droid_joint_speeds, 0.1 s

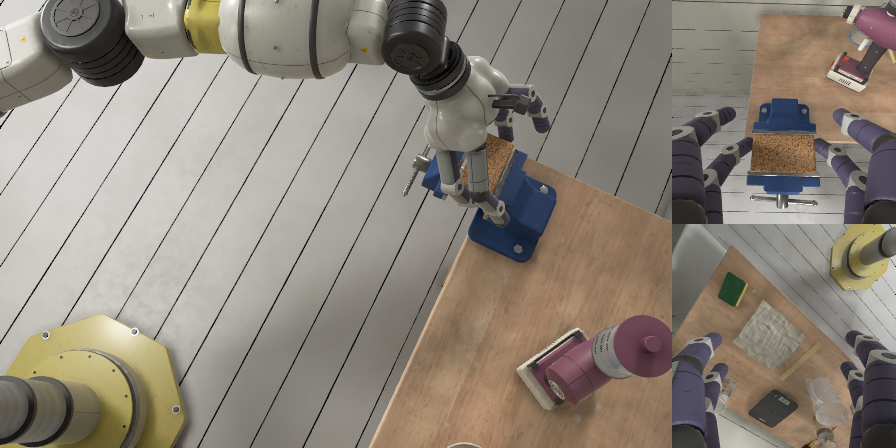R joints 16 124 -10 105 -56 89 97, 448 -753 272, 0 0 -100, 0 100 0, 202, tips 29 -117 235, 29 116 235, -29 116 235, -29 -116 235. L joints 98 8 -88 34 -77 62 -109, 1114 87 183, 45 -41 -79, -67 -74 0, 162, tips 29 94 234, 29 -94 235, -29 -65 236, -29 65 236. Torso joints 578. Camera 712 -234 1251, 8 27 -96, 96 -28 0

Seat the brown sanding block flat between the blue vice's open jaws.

[-0.01, 0.00, 0.00, -0.01, 0.00, 0.00, 0.00, 0.00, 0.000, 0.000, 0.000, 0.000, 0.000, 0.000, 0.000, 0.000, 0.000, 0.000, 0.000, 0.000, -0.04, -0.02, -0.01, -0.01, -0.01, -0.04, 0.00, 0.19, 0.000, 0.000, 0.000, 0.000, 0.000, 0.000, 0.000, 0.000, 0.000, 0.000, 0.000, 0.000, 0.000]
